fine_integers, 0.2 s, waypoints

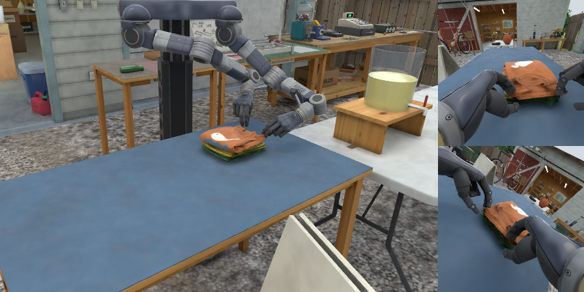R 358 201 63, 33 -13 -94, 72 -60 33, 27, tips 15 26 125, 24 68 126, 6 68 125, -10 40 66, -21 39 60. L 493 243 64, -36 -55 -75, -57 77 -29, 27, tips 15 -26 125, 23 -68 126, 6 -68 126, -10 -40 66, -21 -39 60. Base. Camera 1772 -441 639, -86 32 -41, 33 94 3
35797,20116,6307,25783,12361,3550,2719,1481,2580,12475,2385,6797,12573,627,6801,12530,-973,3995,6597,-2142,3866,5972,49348,24286,6366,6665,-24421,6356,2679,1477,-2579,12476,2350,-6764,12576,630,-6753,12552,-977,-3990,6613,-2102,-3863,5979,0,0,0

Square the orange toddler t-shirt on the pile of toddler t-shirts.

35466,20769,7007,26170,12607,3582,2747,1491,2561,12473,2383,6811,12571,621,6716,12523,-976,4087,6595,-2123,3863,5980,48948,25513,7188,6890,-24574,5723,2718,1492,-2587,12481,2345,-6686,12573,630,-6853,12552,-985,-4022,6479,-2077,-3855,5986,-6,26,-2
